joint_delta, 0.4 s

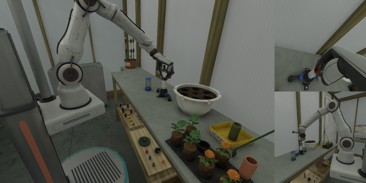R joints 6 18 106 -60 41 69, 676 -148 160, 3 -3 -100, 66 -75 4, 10, tips 21 49 175, 34 80 177, 9 81 177, -15 61 80, -31 59 72. Torso joints 500. Base. Camera -79 -722 455, 59 70 -41, 76 -65 -2

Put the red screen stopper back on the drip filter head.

R500502500501501498512t499492501i500506501m500505500r500500500l501500500 B500500500
